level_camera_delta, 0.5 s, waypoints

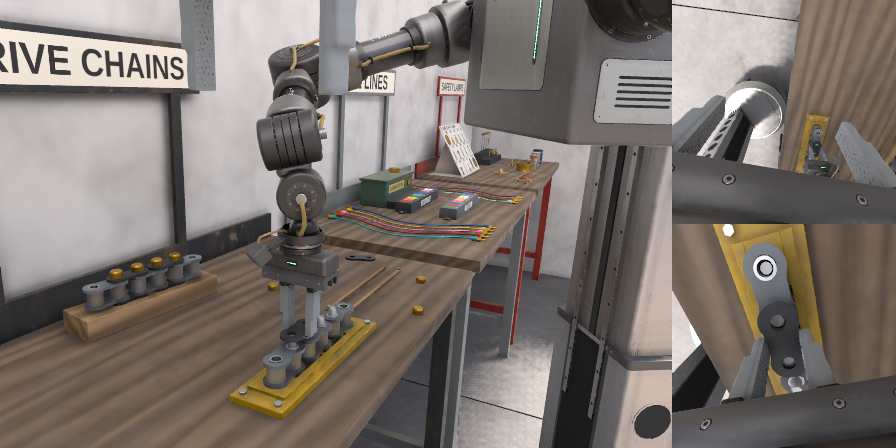R -46 356 746, 0 100 0, -88 0 47, 30. L -52 -8 376, 0 100 0, -83 0 56, 110. Base. Camera 440, 1 25 97, 100 -3 0

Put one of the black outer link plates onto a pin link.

R500511500500500500470 L500500500 B500500500
